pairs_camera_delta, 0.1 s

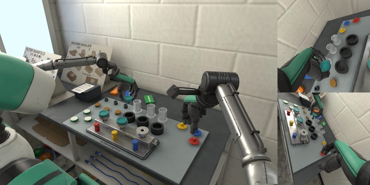R 164 104 622, 3 89 46, -9 -45 89, 34, tips 15 22 124, 24 71 126, 6 72 125, -10 40 66, -22 39 60. L -51 23 949, 2 89 46, -95 16 -27, 39, tips 15 -19 124, 21 -73 125, 4 -73 126, -12 -66 122, -28 -68 110. Base. Camera 564, -2 -89 -45

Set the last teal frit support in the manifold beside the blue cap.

R: position x=+0 y=+0 z=+0 grip=-1 thumb thumb_x=+0 thumb_y=+0 thumb_z=+0 index index_x=+0 index_y=+0 index_z=+0 middle middle_x=+0 middle_y=+0 middle_z=+0 ring ring_x=+0 ring_y=+0 ring_z=+0 little little_x=+0 little_y=+0 little_z=+0 | L: position x=+16 y=+15 z=-52 rotation rx=-0.5 ry=-1.5 rz=-0.4 grip=-15 thumb thumb_x=+0 thumb_y=-11 thumb_z=-2 index index_x=+0 index_y=+6 index_z=-1 middle middle_x=+0 middle_y=+6 middle_z=-2 ring ring_x=+0 ring_y=+0 ring_z=+0 little little_x=+0 little_y=+0 little_z=+0 | base forward=+0 left=+0 turn_left=+0.0
